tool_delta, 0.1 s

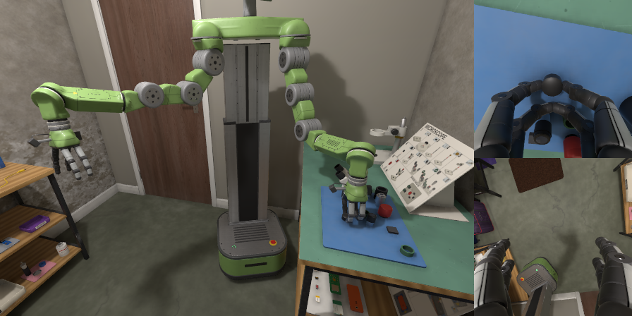R -588 352 684, 4 99 -14, -87 11 49, 126, tips 18 -74 147, 18 74 147, -18 74 147, -18 -74 147. L 419 562 664, 6 100 -1, 18 0 98, 24, tips 18 19 145, 18 -22 146, -18 -5 141, -18 5 141. Base. Camera 1348, -1 42 91, 100 3 0

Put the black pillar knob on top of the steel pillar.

R500500500500500500500 L483492472499502500485t500477490i500535484m500518490r500481489 B500500500
